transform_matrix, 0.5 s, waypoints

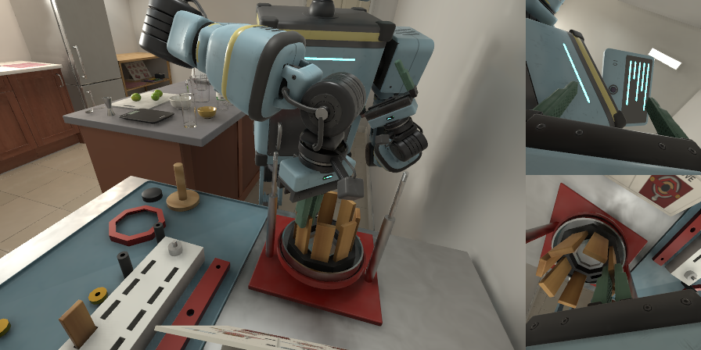R 501 -104 1045, -10 -4 -99, 42 -91 0, 7. L 193 113 1234, -18 -58 79, 57 59 56, 110. Base. Camera 850 -213 1337, -86 7 -50, 7 100 3
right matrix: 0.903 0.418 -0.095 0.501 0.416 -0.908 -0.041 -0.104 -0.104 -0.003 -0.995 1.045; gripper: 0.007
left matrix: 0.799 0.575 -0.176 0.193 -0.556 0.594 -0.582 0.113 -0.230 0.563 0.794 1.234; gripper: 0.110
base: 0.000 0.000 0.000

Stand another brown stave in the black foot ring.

right matrix: 0.904 0.418 -0.094 0.502 0.416 -0.908 -0.041 -0.105 -0.103 -0.003 -0.995 1.042; gripper: 0.018
left matrix: 0.799 0.575 -0.177 0.193 -0.556 0.594 -0.582 0.113 -0.230 0.563 0.794 1.234
